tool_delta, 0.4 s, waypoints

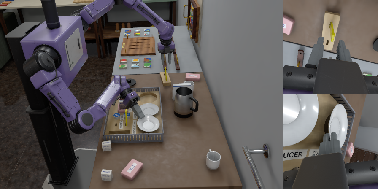R -46 868 1102, 51 59 -63, 37 -81 -46, 3. L 111 782 1518, 0 100 0, -99 0 -10, 30. Base. Camera 937, -3 56 83, 100 5 0

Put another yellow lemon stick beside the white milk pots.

R501489509500501499497 L500500533 B500500500
